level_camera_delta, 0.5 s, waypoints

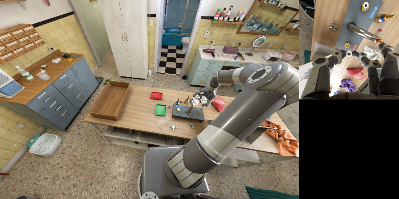R 459 695 533, -1 100 0, -17 0 99, 16, tips 0 -21 175, 30 95 176, 0 18 178, -30 94 176. Base. Camera 925, 0 77 64, 100 0 0

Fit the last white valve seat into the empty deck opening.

R529590497500500499485t500509497i500500500m500485495r500500500 B500500500
